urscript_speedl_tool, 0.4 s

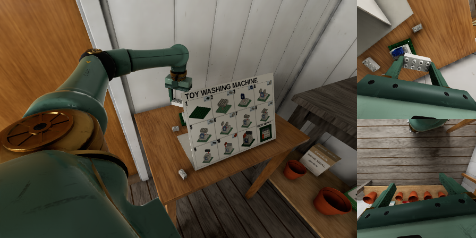R 400 330 -81, 0 100 0, -57 0 82, 110. L 1 413 589, 1 100 1, -93 0 38, 62. Base. Head 55 42. Camera 1296, 0 67 74, 100 0 0

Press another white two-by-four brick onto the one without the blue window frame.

speedl(in_tool([0.000, 0.000, 0.000, 0.00, 0.00, 0.00]), a=5) # right
rq_move(0) # right
speedl(in_tool([-0.069, -0.073, 0.041, 0.00, 0.01, -1.06]), a=5) # left
rq_move(133) # left
set_base([0.000, 0.000, 0.000])
set_head([0.00, 0.00])
